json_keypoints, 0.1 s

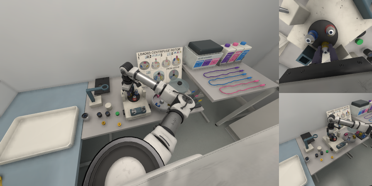R 720 -92 874, 0 0 -100, -82 58 0, 22. Base. Head -17 50. Camera 243 -23 1450, 61 -19 -77, -30 -95 0
{"arm": {"points": [720.0, -92.2, 994.0, 737.1, -104.4, 874.0, 702.5, -79.9, 874.0]}, "base": [0.0, 0.0, 0.000], "head": [-0.302, 0.880]}

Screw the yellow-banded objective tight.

{"arm": {"points": [719.9, -92.5, 994.0, 741.1, -107.5, 873.9, 698.4, -77.3, 874.0]}, "base": [0.1, 0.0, 0.000], "head": [-0.300, 0.880]}
